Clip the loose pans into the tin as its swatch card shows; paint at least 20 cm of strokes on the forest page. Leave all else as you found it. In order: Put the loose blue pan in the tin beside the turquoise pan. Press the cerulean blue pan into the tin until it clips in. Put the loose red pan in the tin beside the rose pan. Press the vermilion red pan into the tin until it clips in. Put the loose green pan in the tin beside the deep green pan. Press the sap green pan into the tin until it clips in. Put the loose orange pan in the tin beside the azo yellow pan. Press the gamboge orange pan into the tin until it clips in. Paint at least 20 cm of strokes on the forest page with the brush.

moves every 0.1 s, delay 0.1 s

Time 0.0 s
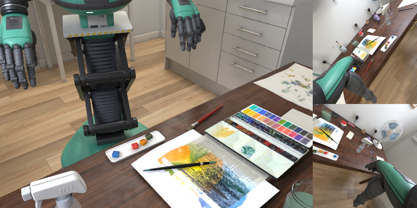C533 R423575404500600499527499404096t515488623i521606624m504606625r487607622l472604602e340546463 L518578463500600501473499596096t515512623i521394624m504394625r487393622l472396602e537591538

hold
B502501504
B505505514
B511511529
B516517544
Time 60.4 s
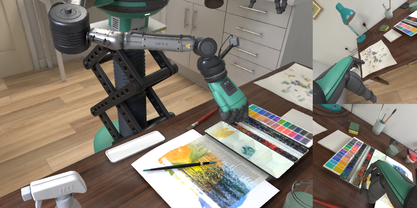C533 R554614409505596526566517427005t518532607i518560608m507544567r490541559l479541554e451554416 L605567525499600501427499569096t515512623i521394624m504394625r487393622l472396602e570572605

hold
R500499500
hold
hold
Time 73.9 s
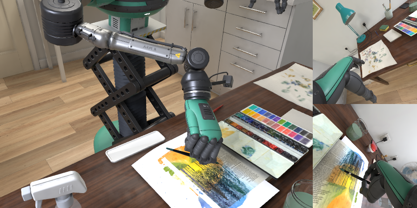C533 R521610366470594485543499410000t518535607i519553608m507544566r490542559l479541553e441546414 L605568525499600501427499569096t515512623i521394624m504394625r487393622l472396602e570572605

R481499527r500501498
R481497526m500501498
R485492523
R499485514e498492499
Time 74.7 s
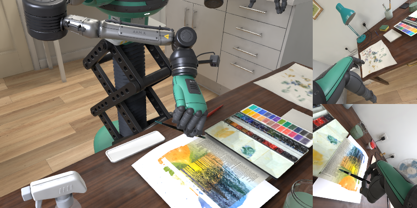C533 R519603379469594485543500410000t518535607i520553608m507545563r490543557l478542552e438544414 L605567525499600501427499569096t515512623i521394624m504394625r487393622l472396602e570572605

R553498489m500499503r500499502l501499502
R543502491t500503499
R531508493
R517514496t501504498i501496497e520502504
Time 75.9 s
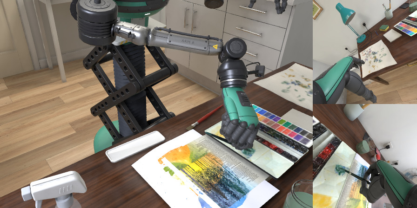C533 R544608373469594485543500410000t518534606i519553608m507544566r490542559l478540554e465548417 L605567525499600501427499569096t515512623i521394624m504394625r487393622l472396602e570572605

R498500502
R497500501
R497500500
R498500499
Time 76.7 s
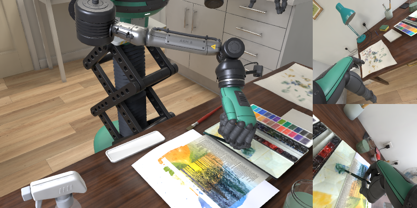C533 R543608374469594485543500410000t518534606i519553608m507544567r490542559l478540554e464548416 L605567525499600501427499569096t515512623i521394624m504394625r487393622l472396602e570572605

R502499498
R503500500
hold
R501500501
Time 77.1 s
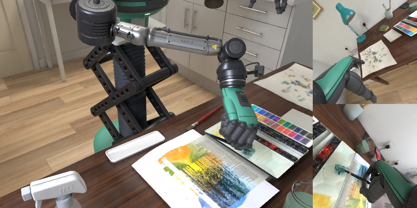C533 R544608373469594485543500410000t518534606i519553608m507544567r490542559l478540554e465548417 L605567525499600501427499569096t515512623i521394624m504394625r487393622l472396602e570572605

hold
hold
R497488494
R493480485
R486483469
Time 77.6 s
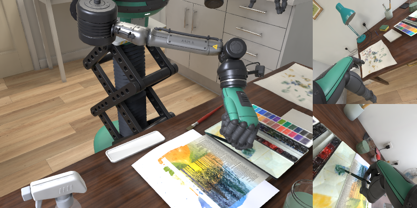C533 R544607373469594485543500410000t518534606i519553608m507544567r490542559l478540554e465547417 L605568525499600501427499569096t515512623i521394624m504394625r487393622l472396602e570572605

R479497458
R476504451
R477506453
R480508462t500503499i501497498l501500501
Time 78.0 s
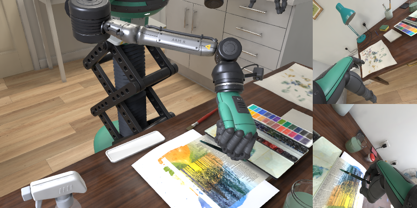C533 R536604355469594486543500410000t518534606i519553608m507544567r490542559l478540554e461546415 L605567525499600501427499569096t515512623i521394624m504394625r487393622l472396602e570572605

R485510474i501496498l501500500e500500500
R489513490t501504498m500500499r499500499
R491514504t500503499r499501498l500501499
R487511517t500502499i500497498r500500499
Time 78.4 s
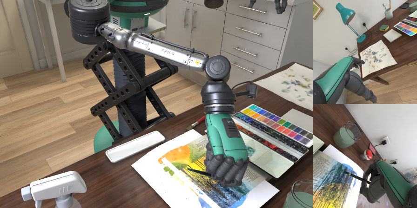C533 R530608346469594486543500410000t518535606i519553608m507544566r490542559l479540554e459547415 L605567525499600501427499569096t515512623i521394624m504394625r487393622l472396602e570572605

R483504523m500500501r500500501
R481500526i500498498l500499501
R481500526t500503499i501497498
R482500527
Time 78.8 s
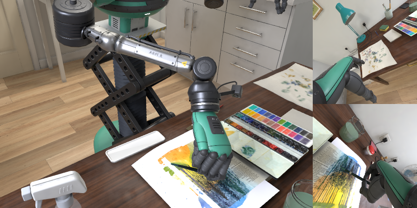C533 R523610355470594485543499410000t518534607i519553608m507544567r490542559l478541554e447547414 L605567525499600501427499569096t515512623i521394624m504394625r487393622l472396602e570572605

R482500527t500504499i501496498m500500499r500500499l501500499
R481500526t500504498l501501499
R481499526t500505498i500495497m500501498r500501498l500501498e478494501
R481500526m500501498r500501498
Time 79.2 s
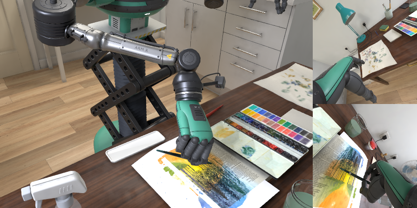C533 R516610366470594484543499410000t518535607i519553608m507544566r490542559l479541553e437546414 L605567525499600501427499569096t515512623i521394624m504394625r487393622l472396602e570572605

R482498526i501495497m500501498r500501498l500501498
R484492523m500500498
R487484518
R492479511
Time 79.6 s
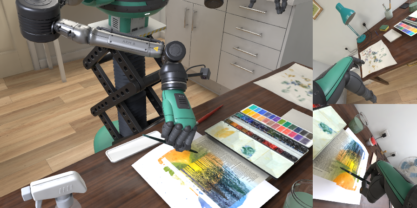C533 R509609375470594484543499410000t518535607i519553608m507545564r490543557l478542551e430545415 L605567525499600501427499569096t515512623i521394624m504394625r487393622l472396602e570572605

R496479506
R498486503t501504498i501496497
Rt500502499i500497498m500500501l501499501
Rm500499503r500499502l501499502
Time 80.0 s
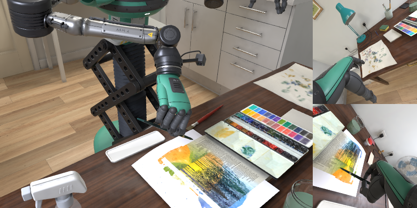C533 R507602378470594485543499410000t518535607i519553608m507545563r490543556l478542551e427542416 L605567525499600501427499569096t515512623i521394624m504394625r487393622l472396602e570572605

Rm500499504r500499503l501499503
hold
hold
R515496498
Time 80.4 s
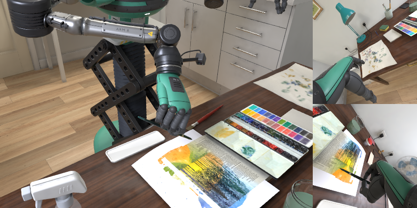C533 R507602378469594485543500410000t518535607i519553608m507544567r490542559l479541554e427542416 L605567525499600501427499569096t515512623i521394624m504394625r487393622l472396602e570572605

R531493496
R546496494e545505493
R553501493e553504495
R557503493
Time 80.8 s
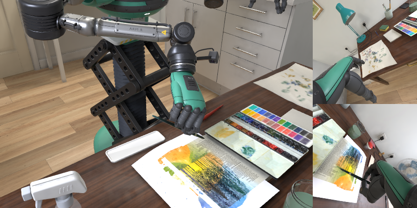C533 R517600377469594485543500410000t518535607i519553608m507544567r490542560l479541554e437544414 L605567525499600501427499569096t515512623i521394624m504394625r487393622l472396602e570572605

R555504494
R546508495t501503498i501497498
R533512496t501504498i501496498m500500499r500500499l500500499
R518516498t500504498
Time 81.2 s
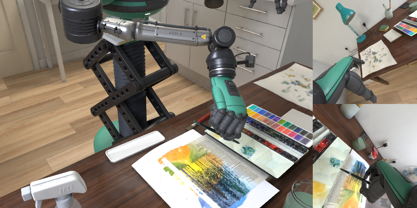C533 R541603374469594486543501410000t518535606i519553608m507544567r490542560l479541554e462547416 L605567525499600501427499569096t515512623i521394624m504394625r487393622l472396602e570572605

R507517499t500505498i501495497m500501498r500501498l500501498
R502512498t500504498i500496497m500501498r500501498
Rt500502499i500497498r500500499
R501500499i500498498m500499501r500499501l500499501
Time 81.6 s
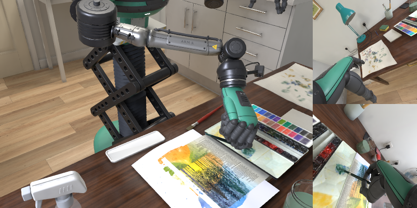C533 R544609373469594485543500410000t518535606i519553608m507545565r490543557l478542552e465549417 L605567525499600501427499569096t515512623i521394624m504394625r487393622l472396602e570572605

R501499501m499499502r500499502l500499502
R501499502m499499503
hold
R499500502
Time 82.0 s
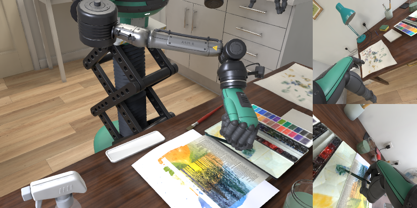C533 R544609374469594485543500410000t518535606i519553608m506544567r490542559l478541554e465549417 L605567525499600501427499569096t515512623i521394624m504394625r487393622l472396602e570572605

R498500502
R497500501
hold
R498499499
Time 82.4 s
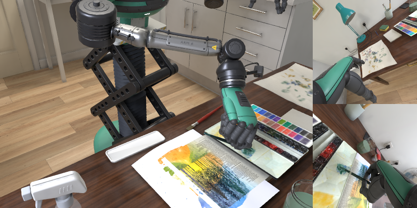C533 R544609374469594485543500410000t518535606i519553608m506543567r490542559l478541554e464549417 L605567525499600501427499569096t515512623i521394624m504394625r487393622l472396602e570572605

R498499498
R499500498
R500500498
R502500498
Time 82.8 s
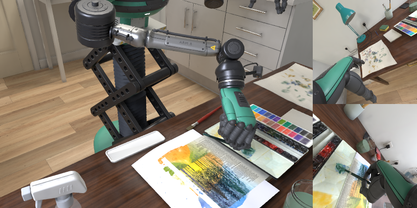C533 R543609373469594485543500410000t518535606i519553608m506543567r490542559l478541554e464549417 L605567525499600501427499569096t515512623i521394624m504394625r487393622l472396602e570572605

hold
R502499500
R502499501
hold
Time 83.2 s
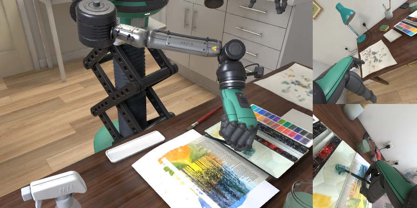C533 R544609373469594485543500410000t518535606i519553608m506543567r490542559l478541554e465549417 L605567525499600501427499569096t515512623i521394624m504394625r487393622l472396602e570572605

R501500501
hold
hold
R494488496
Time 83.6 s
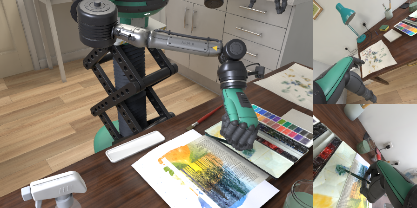C533 R544609373469594485543500410000t518535606i519553608m506543567r490542559l478541554e465549417 L605567525499600501427499569096t515512623i521394624m504394625r487393622l472396602e570572605

R486479490e487487493
R473483480
R463496473
R457503469
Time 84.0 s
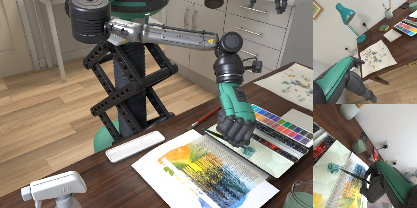C533 R537603368469594485543500410000t518535606i519553608m506543567r490542559l478541554e456546414 L605568525499600501427499569096t515512623i521394624m504394625r487393622l472396602e570572605

R457504470
R464506476
R473509484
R484514494
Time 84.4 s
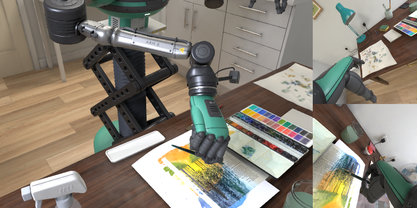C533 R522605357470594485543500410000t518535606i519553608m506543567r490542559l478541554e445546414 L605567525499600501427499569096t515512623i521394624m504394625r487393622l472396602e570572605

R490517503
R489512514e488500501
R484505522e480497501
R482499525e477495501
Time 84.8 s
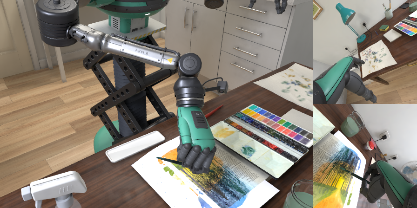C533 R516611359469594485543500410000t518535606i519553608m506543567r490542559l478541554e439546414 L605567525499600501427499569096t515512623i521394624m504394625r487393622l472396602e570572605

R481501526
R482500526
R483498525t500503499i501496498
R485491521m500501499
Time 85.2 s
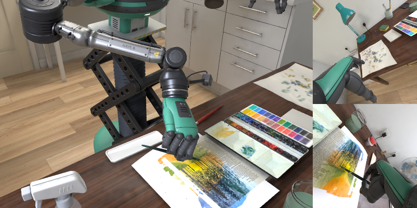C533 R509611370470594484543499410000t518535606i519553608m506543567r490542559l478541554e430545415 L605567525499600501427499569096t515512623i521394624m504394625r487393622l472396602e570572604

R488483516t500504499m500501498r500501499l501500499
R493477511i501495497m500501497r499501498l500501498
R496478507t500504498
R499486502t500503499i500496498
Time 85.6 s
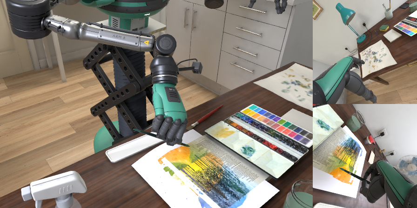C533 R504604376470594485543499410000t518535607i519553608m506545565r490542558l478541552e424542416 L605567525499600501427499569096t515512623i521394624m504394625r487393622l472396602e570572605

Rt500502499i500498499m500500501l501500501
R500500500m500499502r500499502l501499502
Rm500499503
hold
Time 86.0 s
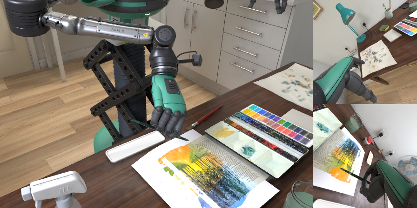C533 R504602376469594485543500410000t518535607i519553608m506544565r490542558l478541553e424542416 L605567525499600501427499569096t515512623i521394624m504394625r487393622l472396602e570572605

hold
R503502498502503495500
R505505495503505490500
R507507493504507486500
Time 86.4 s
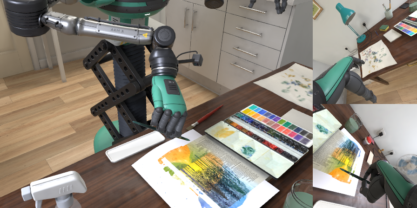C533 R506603375475596488540499408000t518535606i519553608m506544567r490542559l478540554e424542417 L605567525499600501427499569096t515512623i521394624m504394625r487393622l472396602e570572605

R508508493505507485500
R508509493505507484500
R507509493505507484500
R507509493505508483500
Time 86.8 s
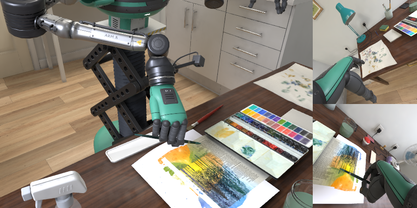C533 R510607373495600496531498405000t518535606i519553608m506544567r490542559l478540554e422543417 L605567525499600501427499569096t515512623i521394624m504394625r487393622l472396602e570572605

R508509493505508483500
R508510494505507484500e496500502
R507510494504507484500e496501502
R506514495504507486500e498502501
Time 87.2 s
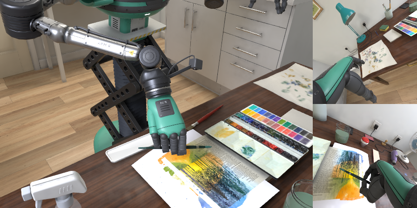C533 R514610370518598503520499402000t518535606i519553608m506544567r490542559l478540554e420544418 L605567525499600501427499569096t515512623i521394624m504394625r487393622l472396602e570572605

R505520496503505489500
R504521497502503493500
R501522499
R500518501
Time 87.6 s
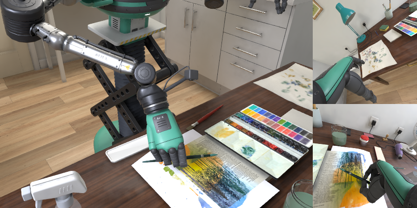C533 R516619369529596505515501401000t518535606i519553608m506544567r490542559l478540554e421547418 L605567525499600501427499569096t515512623i521394624m504394625r487393622l472396602e570572604

R500512501
R500506500
hold
hold
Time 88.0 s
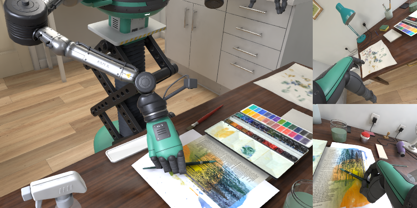C533 R516622369529596505515500401000t518535606i519553608m506544567r490542559l478540554e422548418 L605567525499600501427499569096t515512623i521394624m504394625r487393622l472396602e570572605

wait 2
Rt500501500r500500501l500500501
Ri500499500r500500501l500500501
Rt500499500i500501500r500500499l500500499
Ri500502500r500500499l500500499
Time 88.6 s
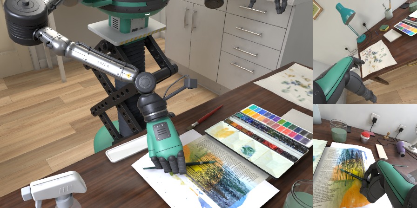C533 R516622369529596505515500401000t518535607i519554608m506544567r490542560l478540555e422548418 L605567525499600501427499569096t515512623i521394624m504394625r487393622l472396602e570572605

Rt500498500i500502500
Rt500496500i499504500m500500501r500500501l501500501
Rt500492500i499510499m500500502r500500502
Rt500495500m500501503l500500502
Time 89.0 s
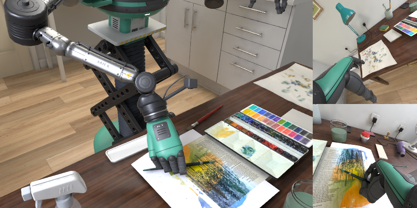C533 R516622369529596505515500401004t518531607i519557608m506544568r490542560l478540554e422548418 L605567525499600501427499569096t515512623i521394624m504394625r487393622l472396602e570572605

Rt499499500i499506500m500501503r500500502
Rt499499500i499504500m500500504r500500502l500500502
Rm500499504r500500502
R499497500t500497500i500503500m500500502r500500502l501500502
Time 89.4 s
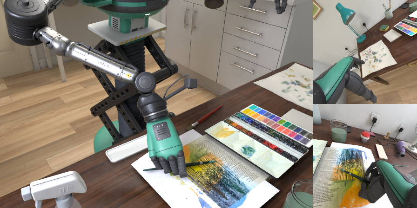C533 R516622369529596505515500401013t517527606i517567607m506544573r490542563l478540557e422548418 L605567525499600501427499569096t515512623i521394624m504394625r487393622l472396602e570572605

R497483501t500497500m500500501r500500502
R494467501499498501500i500502500
R486457501498493505500t499495500i499505500r500499501l500499501
R477457503497487509500t499498500i499503500r500499501
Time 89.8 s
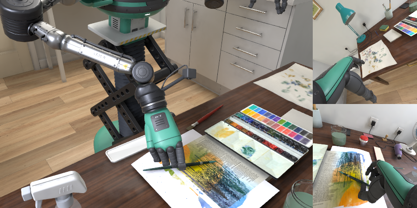C533 R514614369528596504517500401017t517524606i517569608m506544574r490542565l478540558e419545419 L605567525499600501427499569096t515512623i521394624m504394625r487393622l472396602e570572604

R471457503496485511500t499493500i499507500
R468459504496484511500t500497500i500502500r500499501l501500501
R468460504497484511500t499493502i499507502
R469462504497484511500t500497501i500503500
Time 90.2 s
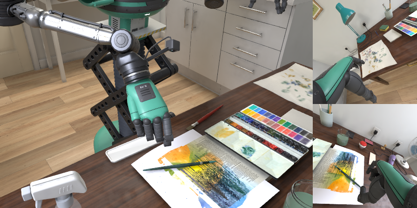C533 R502597371512599503537498407026t516519607i516575608m506544574r490540566l479539559e409538423 L605567525499600501427499569096t515512623i521394624m504394625r487393622l472396602e570572605

R475467503497487509500t499494505i499507506
R481476503498490507500
R490487502
R496495500500498502500t500498502
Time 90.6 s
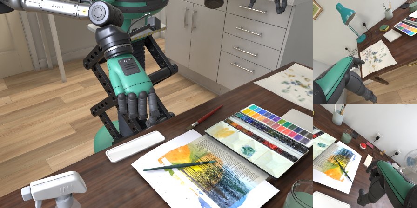C533 R491585372500600500552500415037t515512612i515583614m506544574r490540566l479539560e401533428 L605567525499600501427499569096t515512623i521394624m504394625r487393622l472396602e570572605

hold
hold
hold
hold
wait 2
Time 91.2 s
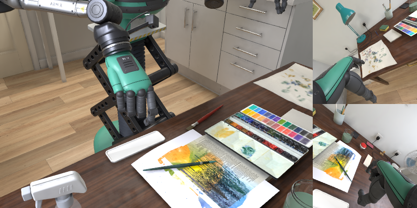C533 R491585372500600500553500415038t516511613i515583614m506544574r490540566l479539560e401533428 L605567525499600501427499569096t515512623i521394624m504394625r487393622l472396602e570572605

done
